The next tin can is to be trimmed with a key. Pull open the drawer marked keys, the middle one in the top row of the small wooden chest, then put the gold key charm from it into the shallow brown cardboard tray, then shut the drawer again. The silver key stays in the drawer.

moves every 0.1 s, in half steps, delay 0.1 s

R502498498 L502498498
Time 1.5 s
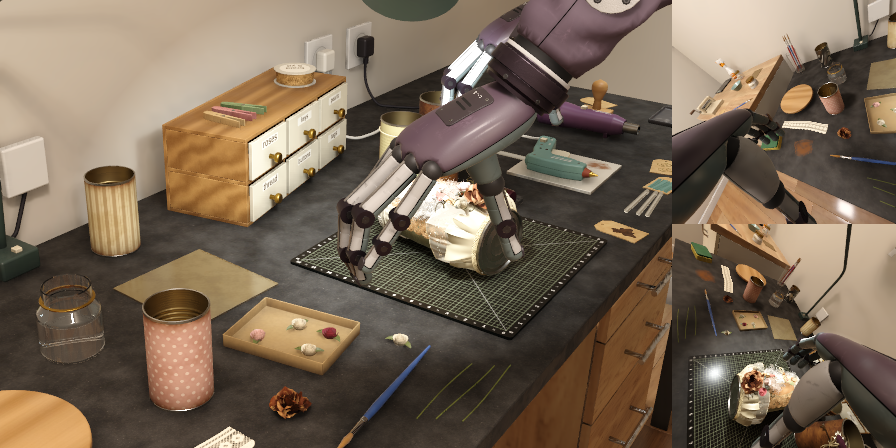C525 R556592527500600500402500482114t515476637i521609641m504609641r487610636l472611618e643486493 L523585416500600500598500518114t515524637i521391641m504391641r487390636l472389618e636503425

Rm500498500
Ri498500500m500476498r500488501l500497502
Ri496500500m501443479r501451491l498472508
Ri495500500m502435452r502430464l501433494
Ri496500500m502457447r504442438l505426459
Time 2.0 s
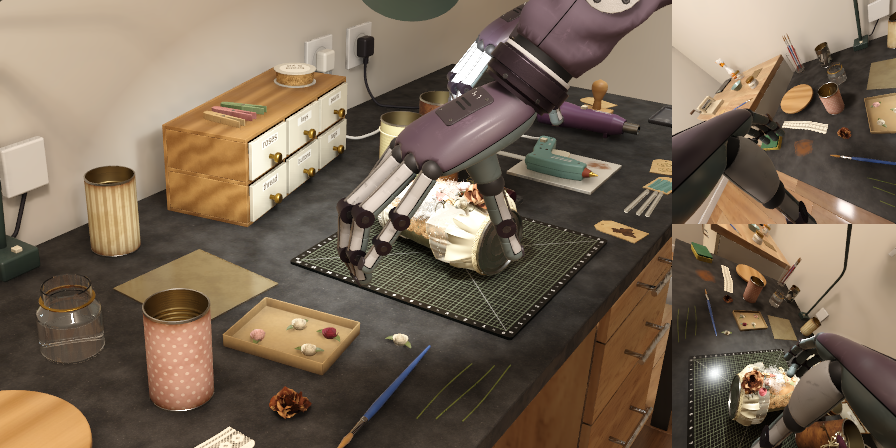C525 R556592526500600500402500482090t515475637i517609641m505551617r489558624l471575626e643486493 L523585416500600500598500518114t515524637i521391641m504391641r487390636l472389618e636503425

Rm502484465r502473452l506456439
hold
Rm500499495r501499492l501503483
Rt500501500i500499500r500501494l501502495
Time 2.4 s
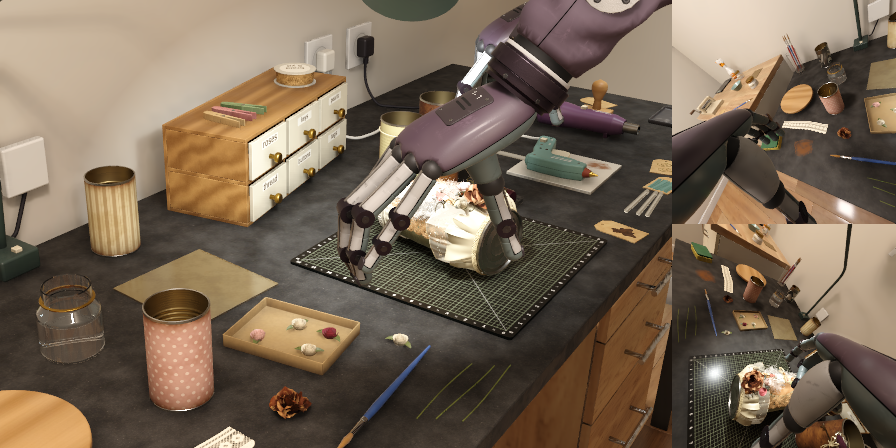C525 R556592526500600500402500482082t515475637i515609641m507535582r491531576l476530566e643486493 L523585416500600500598500518114t515524637i521391641m504391641r487390636l472389618e636503425

R498498502500502500500t500511502i500488500
R494498510498508500500t500514502i500488500
R484498522496518502500t500515502i500488500
R474500538494528502500i500488500
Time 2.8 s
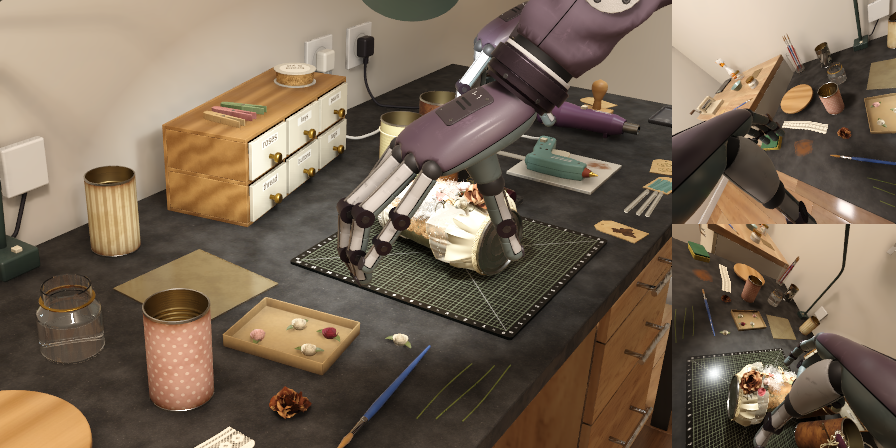C525 R555592528500600499401500486063t515488639i515597641m506535580r491532570l477532563e642486493 L523585416500600500598500518114t515524637i521391641m504391641r487390636l472389618e636503425

R463500550492536502500i500488500
R457500560490542502500i500488500
R453500563490546504500t500504498i500488500
R451500563490548504500t500509499i500488500
